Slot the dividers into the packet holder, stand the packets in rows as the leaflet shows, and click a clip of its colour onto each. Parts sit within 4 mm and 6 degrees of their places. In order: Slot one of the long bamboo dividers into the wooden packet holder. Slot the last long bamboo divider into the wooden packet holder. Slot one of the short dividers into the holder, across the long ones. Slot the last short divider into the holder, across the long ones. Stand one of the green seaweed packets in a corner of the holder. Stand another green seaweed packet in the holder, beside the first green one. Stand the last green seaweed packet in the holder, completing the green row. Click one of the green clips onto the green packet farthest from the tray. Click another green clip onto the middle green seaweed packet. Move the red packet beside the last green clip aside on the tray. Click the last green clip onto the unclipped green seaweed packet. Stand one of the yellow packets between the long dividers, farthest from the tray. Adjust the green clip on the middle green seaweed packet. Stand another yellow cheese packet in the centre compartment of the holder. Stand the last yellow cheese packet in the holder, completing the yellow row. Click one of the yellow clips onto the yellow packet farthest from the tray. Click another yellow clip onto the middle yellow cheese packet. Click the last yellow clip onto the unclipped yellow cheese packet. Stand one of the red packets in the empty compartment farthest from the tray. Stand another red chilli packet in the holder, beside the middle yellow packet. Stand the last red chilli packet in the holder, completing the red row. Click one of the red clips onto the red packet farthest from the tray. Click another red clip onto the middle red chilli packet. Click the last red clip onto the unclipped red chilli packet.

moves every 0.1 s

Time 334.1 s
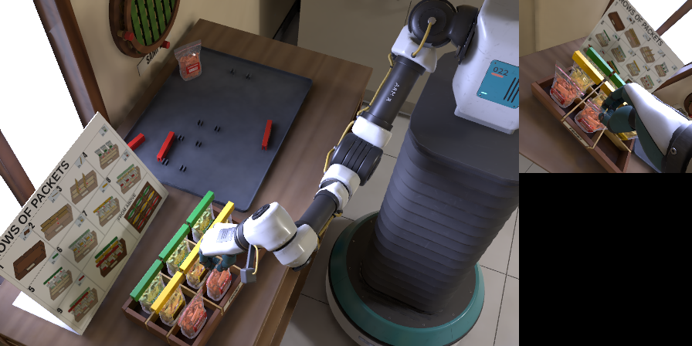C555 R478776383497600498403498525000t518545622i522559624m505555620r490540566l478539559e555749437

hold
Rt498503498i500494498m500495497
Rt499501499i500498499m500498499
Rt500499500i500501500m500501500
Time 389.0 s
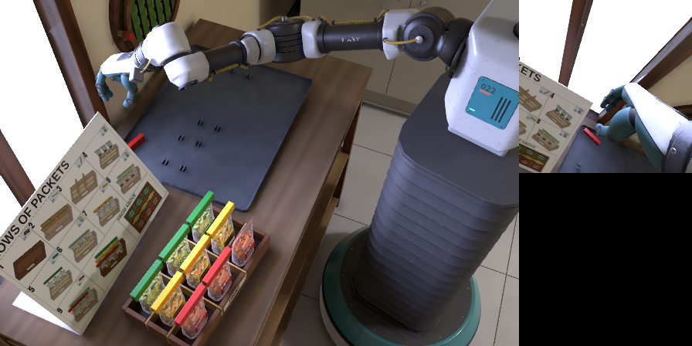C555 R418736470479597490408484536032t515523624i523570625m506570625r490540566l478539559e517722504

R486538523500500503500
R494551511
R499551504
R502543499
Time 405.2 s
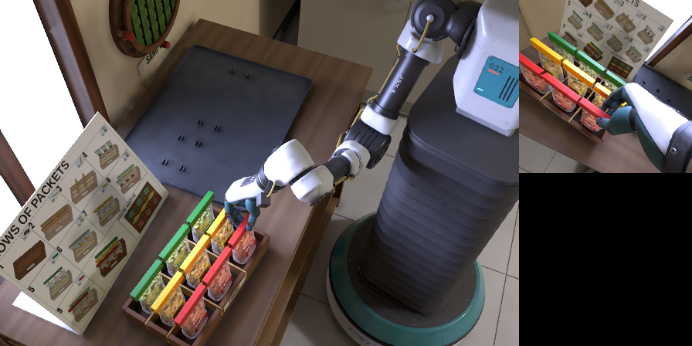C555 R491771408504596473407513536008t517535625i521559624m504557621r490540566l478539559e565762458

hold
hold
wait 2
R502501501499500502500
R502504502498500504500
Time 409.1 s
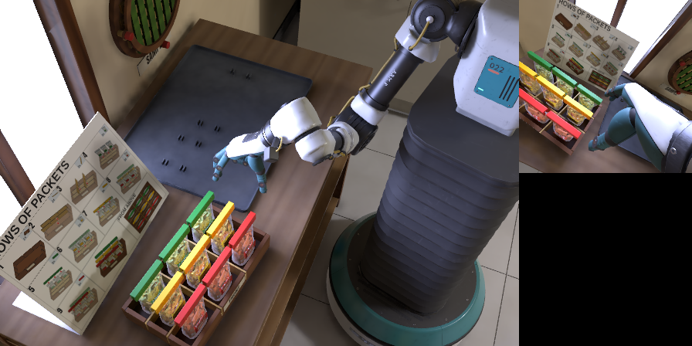C555 R489755428491597477407499536096t515490624i524605624m506605626r490540566l478539559e558763469

R496497551506500507500
R497497547505500506500
R497497543504500506500
R498497535504500505500
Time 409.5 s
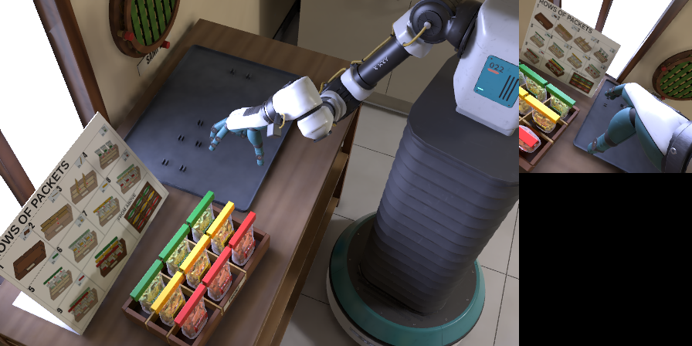C555 R487754447482597484407489535096t515488623i524605624m506606625r490540566l478539559e552763495

R499497527503500504500
R500498514
hold
hold
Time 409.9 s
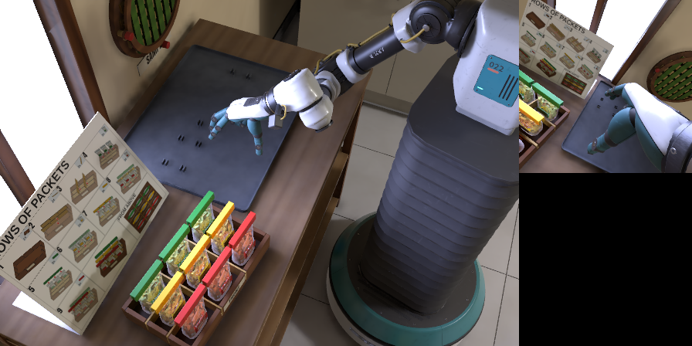C555 R486754453480597485407486535096t515488623i524605624m506606625r490540566l478539559e549758510

R501498498501500500500
hold
hold
hold
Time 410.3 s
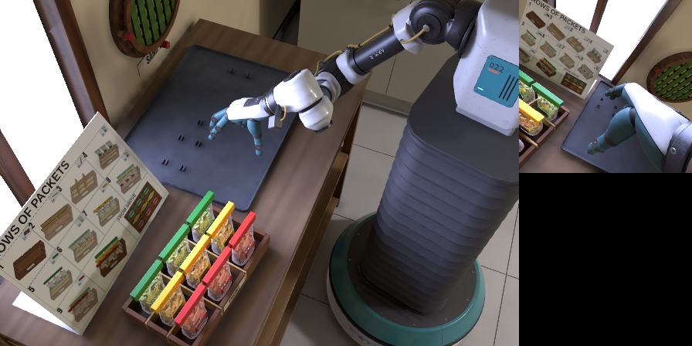C555 R486754453480597486407486535096t515488623i524605624m506606625r490540566l478539559e549758509

hold
hold
hold
hold
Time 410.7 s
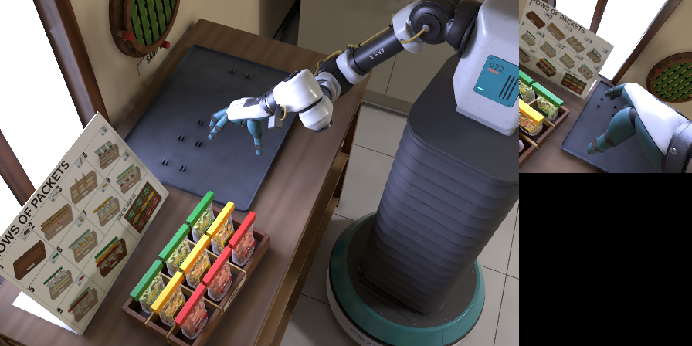C555 R486754453480597486407486535096t515488623i524605624m506606625r490540566l478539559e549758509

hold
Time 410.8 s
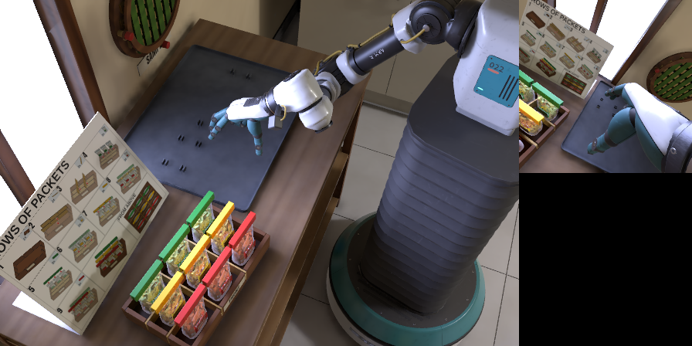C555 R486754453480597486407486535096t515488623i524605624m506606625r490540566l478539559e549758509

hold
hold
hold
hold
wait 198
done
